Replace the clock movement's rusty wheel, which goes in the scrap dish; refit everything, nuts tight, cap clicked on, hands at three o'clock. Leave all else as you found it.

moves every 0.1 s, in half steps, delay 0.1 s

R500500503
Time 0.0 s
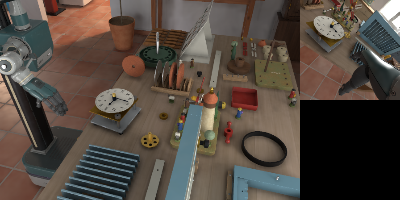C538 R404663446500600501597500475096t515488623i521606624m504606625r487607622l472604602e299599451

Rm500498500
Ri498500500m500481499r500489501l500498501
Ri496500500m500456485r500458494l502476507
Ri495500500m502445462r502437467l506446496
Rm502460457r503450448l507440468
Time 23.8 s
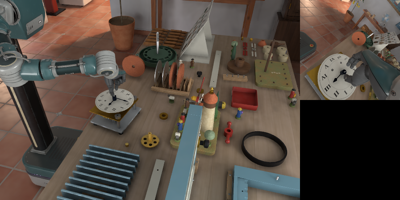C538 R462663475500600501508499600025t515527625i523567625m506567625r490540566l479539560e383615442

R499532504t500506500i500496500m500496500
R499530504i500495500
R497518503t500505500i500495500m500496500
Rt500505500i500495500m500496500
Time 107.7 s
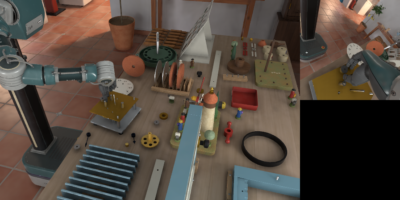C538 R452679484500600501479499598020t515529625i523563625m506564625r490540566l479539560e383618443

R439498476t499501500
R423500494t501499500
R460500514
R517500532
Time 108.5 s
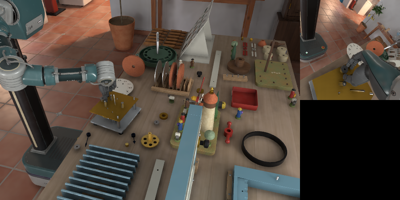C538 R452679484500600501480499598020t515529624i523563625m506564625r490540566l479539560e382619443

R441496475t499502500
R421498492t501500500
R460500514
R519502534
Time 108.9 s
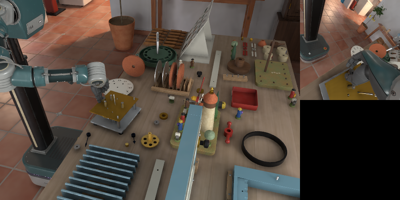C538 R441678482501600501480499598018t514530624i523563625m506564625r490540566l479539560e372618437

R560500531
R566500508t499500500
R536498488
R482498472t496505499e481488485
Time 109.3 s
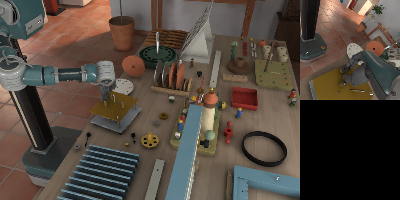C538 R452679483500600501479499598020t515529624i523563625m506564625r490540566l479539560e382619443

R438496475t499502500e448486465
R421498492t501500500
R460500514
R520500532
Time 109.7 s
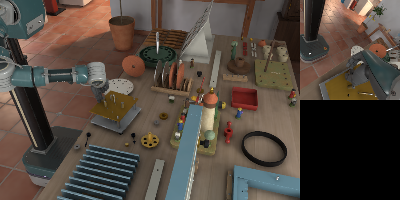C538 R441678482501600501480499598018t515530624i523563625m506564625r490540566l479539560e372617437

R560502531
R568500509
R534498489
R479498472t496504499
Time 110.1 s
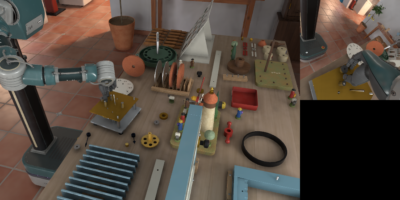C538 R452679484500600501480499598019t516529624i523563625m506564625r490540566l479539560e382619443

R438498475t499501500
R423498494e438488465
R462500515
R522500533
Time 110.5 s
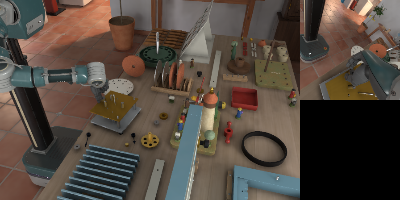C538 R441678482501600501480499598019t514530624i523563625m506564625r490540566l479539560e372617437

R561500529
R566498508t499501500
R530500488t496507499
R477498471
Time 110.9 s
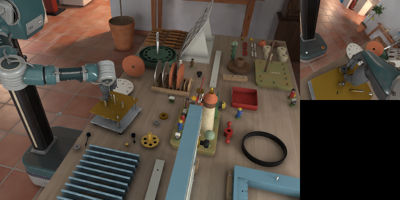C538 R452679484500600501479499598019t515529625i523563625m506564625r490540566l479539560e382619443

R438498475t500501500
R424498492i500497499e440490466
R443500503t501499500e459490477
hold
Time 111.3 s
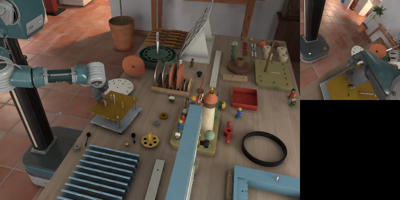C538 R439678481500600501480499598019t515530625i524563625m506564625r490540566l479539560e371617436

hold
hold
R525498520
R550498533
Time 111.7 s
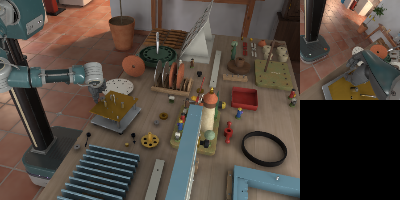C538 R441678483500600501480499598019t515530624i524563625m506564625r490540566l479539560e373617437

R565500522
R558498501
R514500483t497508498
R466498469t499503499
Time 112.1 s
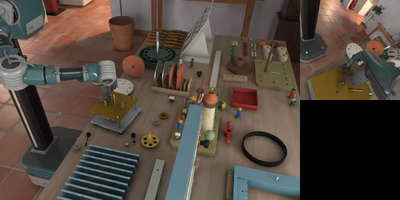C538 R451678483500600501480499598019t514530624i524565626m506564625r490540566l479539560e382619442

R437498482t500501500
R439500499t501494501i500500499m500504500e452492474
R475502505t501493501i500503500m500502499e486494491
R515502507t501495500
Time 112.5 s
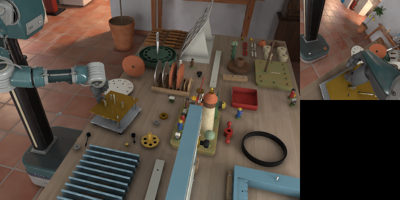C538 R441678481501600501480499598025t515527625i524567625m506567625r490540566l479539560e373617437

R531502510
R524500509
R509498505
hold
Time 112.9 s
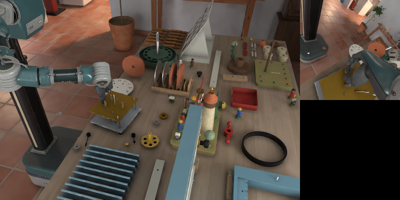C538 R447679482500600501480499598029t515525624i524568626m506569625r490540566l479539560e378618440

hold
Rt500503500i500497500m500498500
Rt500505500i500494500m500495500
hold
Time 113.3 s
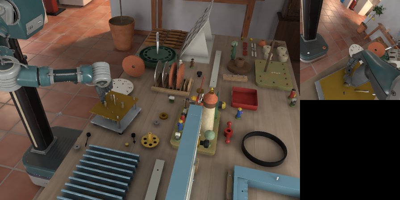C538 R447679482500600501480499598024t515527624i524566626m506567625r490540566l479539560e378618440

Rt500504500i500494500m500495500
Rt500499500i500494500m501500500
Rt500502499i499498499m500499499
Rt500507498i499498498m500497498r500501498l500500499
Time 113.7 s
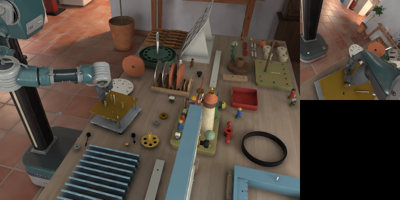C538 R447679482500600501480499598020t515528624i524562626m507565625r490540566l479539560e378618440

Rt501509498i499498499r500500497l500500497
Rt500506498m500497499r500500497l501500497
Rt500507498i499496499r500500497
Rr500500497l501501498
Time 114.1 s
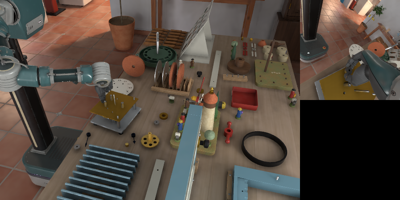C538 R447679482500600501480499598018t515530624i524562626m507564625r490540562l479539557e378618440

Rr500500497l500500498
Rr500500497l500500498
Rr500500497l500500498
R500494503l500501498
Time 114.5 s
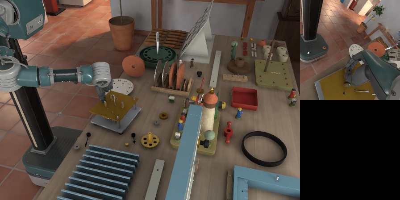C538 R447679482500600501480499598018t515530624i523562625m507565625r490540559l479540554e378618440

R500490503
R499488502m499496499r500501498l500501498
R499490502
hold
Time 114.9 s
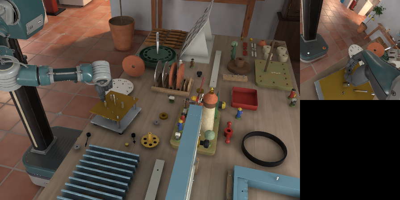C538 R447677482500600501480499598018t515530624i523562625m506564625r490541557l478541552e377618440

R497496503r499502499l500501499
hold
hold
R500482503
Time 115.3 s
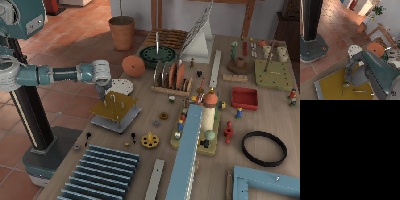C538 R447677482500600501480499598018t515530624i523562625m506564625r490542556l478542551e377617439

R504464508500502500500i500495499
R516460528500512500500t501508499
R531468551499524502500
R550486575500536500500t501509498m500495498e532498518
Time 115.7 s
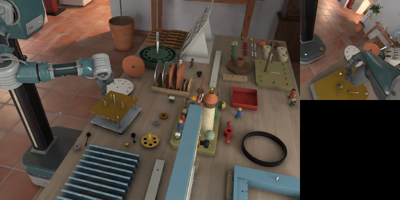C538 R451670488500600500489500599018t515530624i524562626m506564625r490542556l478542551e380616440

R563504593500546500500t501510497i499495498e542502527
R569512603498550499500i499494498m500494498
R570512604498552499500t500511497
R569512603500554497500
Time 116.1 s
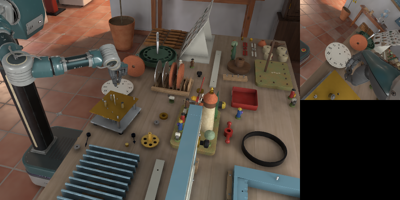C538 R465671508499600500524500597017t515530624i524561625m506564625r490542556l478542551e390617447

R569514603500554497500
R570514604501552498500t501511497e558498558
R569516603501552498500e564494568
R564528596500548497500
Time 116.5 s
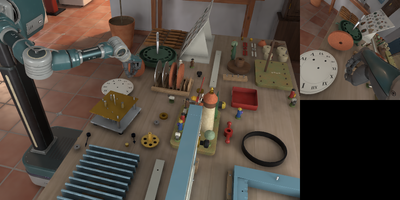C538 R481674530499600501560500580017t515530624i524561625m506564625r490542556l478542551e403617460

R555548584498542499500
R535572552498526499500
R512590523500512497500
R500582503
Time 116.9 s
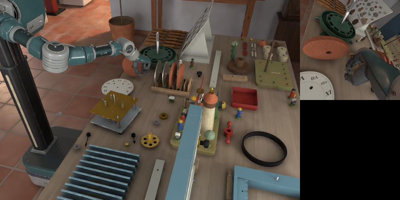C538 R489691542500600501575500566017t515530624i524561625m506564625r490542556l478542551e409623473

R497560500e500526518
R499542502498500499500
R497530503t501508498i499496499m500496499
R497518503t500503500i500499500m500498500
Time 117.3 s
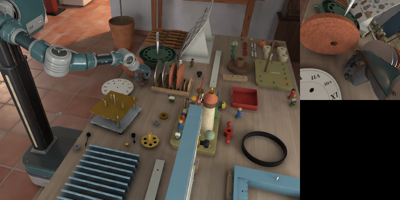C538 R489699542500600500575500566018t515530624i524561625m506564625r490542556l478542551e409628476

Rt500499500i500501500m500501500
Rt500499500i500501500
Rt500499500i500502500m500502500
Rt500498500i500503500m500503500
Rt500495500i500506500m500505500r500499501l500499501
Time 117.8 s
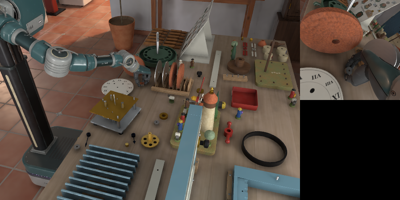C538 R489700542501600500575499566022t515528624i524564625m506566625r490542556l478542551e409628476

Rt500494500i500506500r500497503
Rt500494500m500502500r500499506l501498505
Rt500496500r500499505l501499503
Rl501499506
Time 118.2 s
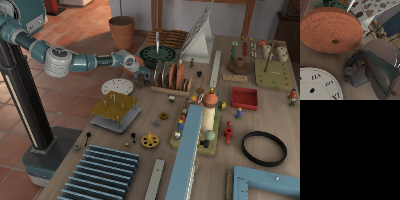C538 R489700542500600500575499566032t515522624i524569625m506570625r490540561l478540554e409628476

Rt500501500i499501500r500500502
Rr500500502
Rr500500502l500500502
Rt500501500r500500502
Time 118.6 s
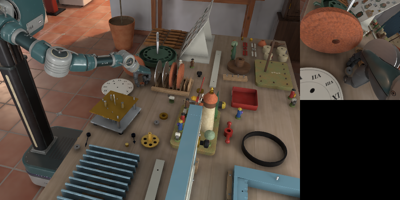C538 R489700542500600500575499566033t515522624i523570625m506570625r490540564l478539559e409628476

R499496502t500501500r500500502
R499484502
R499466502t500501500
R497442503
R497426503
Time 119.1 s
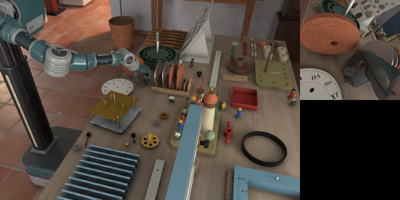C538 R489695542501600500575499566032t515523624i523570625m506570625r490540566l478539560e409625474

R500418503
R499418502e506460487
R497418503e507456488
R499418504e506454489
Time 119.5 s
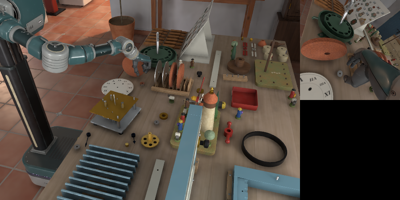C538 R489675542501600500575499566031t515524624i523570625m506570625r490540566l478539560e410616470

R500420503
R499424502
R497440503
R497458503
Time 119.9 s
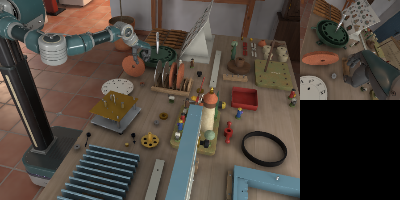C538 R489660542501600500575499566031t515524624i523570625m506570625r490540566l478539560e411608468

R499480504
hold
hold
hold
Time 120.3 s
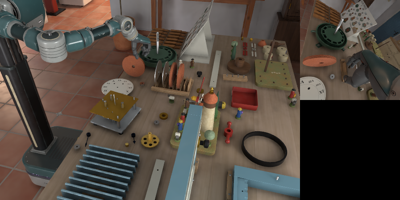C538 R489657542501600500575500566031t515524624i523570625m506570625r490540566l478539560e411607469

hold
Rt500496501i500505501m500496498
Rt500485502i498517502m499483486
Rt500474501i496528501m500474467
Rt500470498i493528497m500481462
Rt500479497i494517496m501493470
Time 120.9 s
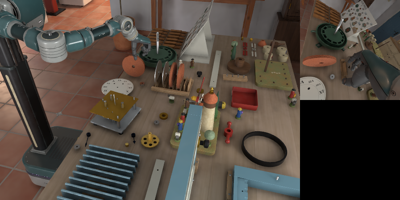C538 R489657542501600500575500566052t515504626i521594627m505547600r490540566l478539560e411607469

Rt500489497m501499482
hold
Rm500499496
R496498499502502501500m500500498
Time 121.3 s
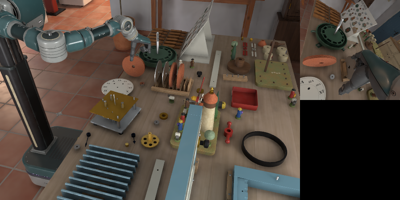C538 R489657542501600500575500566071t515488623i516605624m506544576r490540566l478539560e411607469

R491498485506506502500
R485500465510510503500
R475502436519520505500
R464504414529528508500e434522423
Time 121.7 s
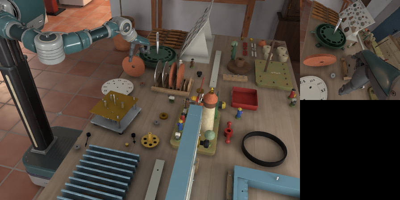C538 R487657537499600506579497561072t515488623i516605624m506544574r490540566l478539560e405609461

R459504399534532509500e416524416
R458504393535534511500e411520422
R457506392537536512500
R455506394538536513500
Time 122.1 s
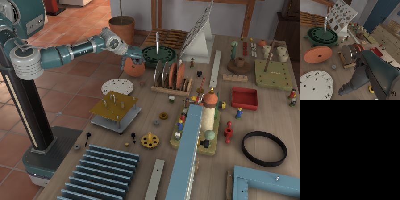C538 R478658515496595532592491538072t515488623i516605624m506544574r490540566l478539560e385614443

R455506394537536512500
R455506394537536512500
R454506392538536510500e405504464
R455508394535536511500
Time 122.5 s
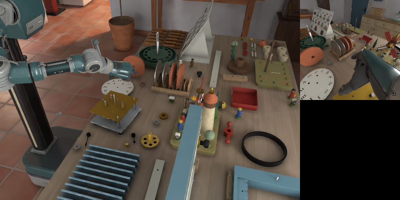C538 R469659492501581558599493509072t515488623i516605624m506544574r490540566l478539560e364616433

R459512405531532510500
R465518422526526509500
R480532455516514505500
R493542486
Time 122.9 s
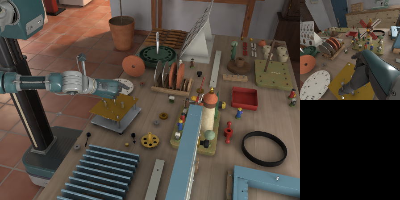C538 R461662473511567573599500486072t515488623i516605624m506544574r490540566l478539560e351617431

R499540504500500500500
R499528504
R497514503
hold
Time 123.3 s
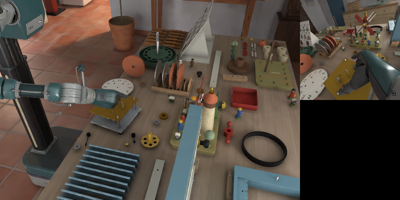C538 R461670472511566574599500486072t515488623i516605624m506544574r490540566l478539560e351621432

hold
hold
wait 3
R497512503
R497524503
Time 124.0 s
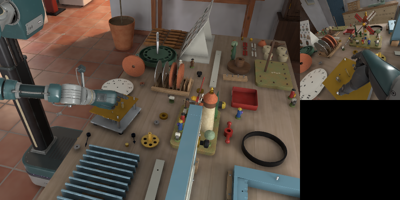C538 R461671472511566574599500486072t515488623i516605624m506544574r490540566l478539560e352621432

R499532502
R497534500
R496534502e503512505
R497526503t500508502i500498501
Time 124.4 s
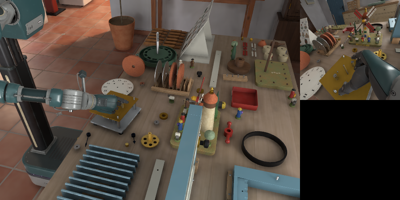C538 R461677472511566574599500486072t515488623i516605624m506544574r490540566l478539560e352624433

R502512501t500510502i500492502
Ri500489501
Rt500505500i500493500
Rt500506501i500496501
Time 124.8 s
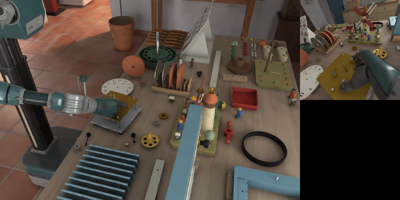C538 R461680472511566574599500486060t515495624i516597625m506544574r490540566l478539560e353625434

Rt500517502i500487503m500500497r500501498l501500498
Rt500527502i500476503r500500497
Rt501528501i501474502m500500497r500500497l501500497
Rt501528500i501473501m500500497r500500497
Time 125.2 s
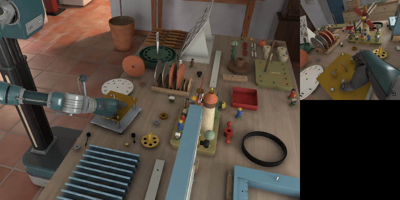C538 R461680472511566574599500485058t515497625i515596626m506544571r490540563l479539557e353625434

Rm500500497r500500497l501500497
R499494504506500499500m500500497r500500497
R499490504511500499500m500500497r500500497l500500498
R499484504513500497500m500500497r500501497l500500498
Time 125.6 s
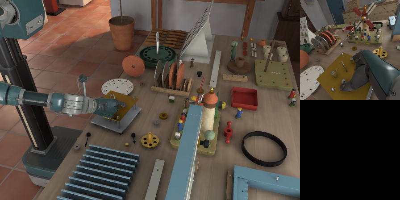C538 R461679472511563577599500485057t514498625i514596626m506544567r490540560l479539554e352626434

R500478503511500496500
R500470503t504528501m500500497r500501498l500501498
R499468502503500500500
R499468502
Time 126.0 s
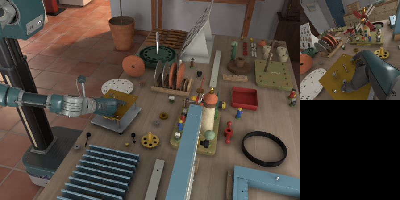C538 R461675473512559580599500485058t512497624i513596626m506544564r490541557l479540552e351626434

R499468502t506528501m500501499r500501499l500501499
hold
R499488502
Rt507528501r499501499
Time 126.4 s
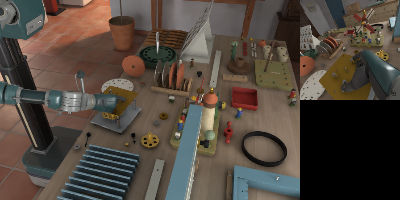C538 R461672473512559580599500485058t512497624i513596626m506545563r490542556l478541551e351624433

hold
R499492502
R499478502
R499460502
R499448502
R499444502
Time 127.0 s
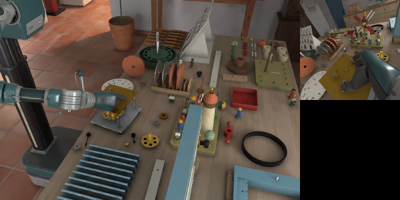C538 R461667473512559580599500485058t512497624i513596626m506545563r490542556l478541551e350622432

R499444502
R499446504503502500500
R502454510501510498500
R509464518500518500500
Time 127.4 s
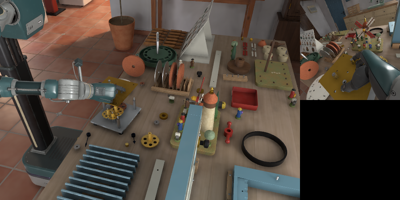C538 R462657473513559580599500483058t512497624i513596626m506545563r490542556l478541551e349617431

R515480523499526502500t508529501i502475501r500501500l500501500e505470494
R517492527500532500500e511460493
R515498525500530500500
R511494524503524500500
